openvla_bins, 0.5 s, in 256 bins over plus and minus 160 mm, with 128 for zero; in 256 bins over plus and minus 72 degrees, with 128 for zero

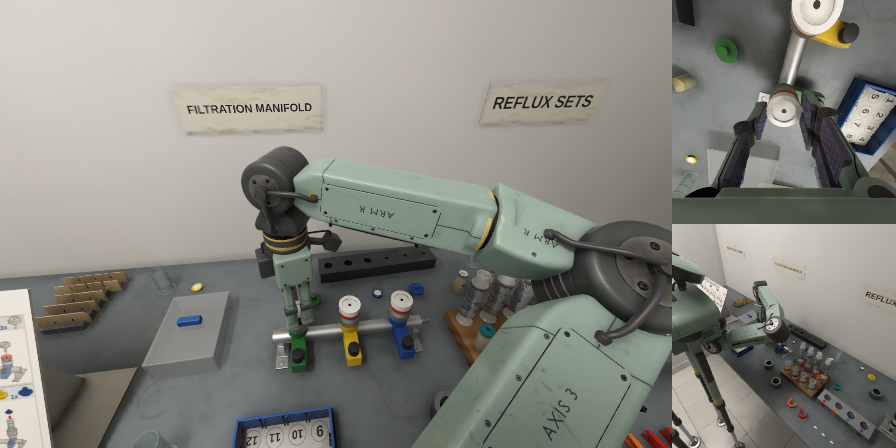R -73 148 464, 0 83 55, 38 51 -77, 39. Base. Camera 1354, 0 -83 -55

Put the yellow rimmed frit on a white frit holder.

128 128 128 128 128 128 104 128 128 128
